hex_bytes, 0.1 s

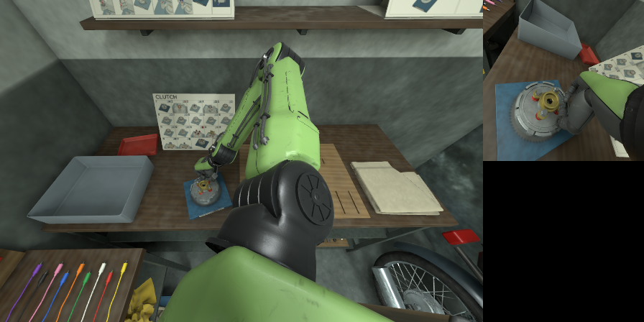R -150 608 374, 4 100 -6, -91 6 40, 5, tips 18 33 107, 18 62 108, 6 43 74, -10 40 66. Base. Head -66 52. Camera 703, 0 79 61, 100 0 0

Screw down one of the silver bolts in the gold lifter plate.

8078048007C77C6720F40800800800800800800800800800800800800800800800800800
